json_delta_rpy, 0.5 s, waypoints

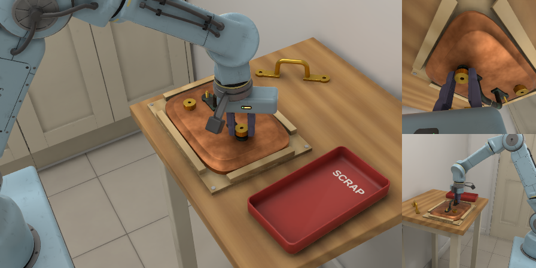R 545 -86 48, 0 0 -100, -81 59 0, 24. Camera 198 -744 709, 29 69 -67, 89 -45 -8

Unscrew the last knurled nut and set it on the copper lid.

{"arm": {"position": {"x": 0.8, "y": -11.5, "z": 0.0}, "rotation": {"roll": 0.0, "pitch": 0.0, "yaw": 62.2}, "grip": 0.20}}
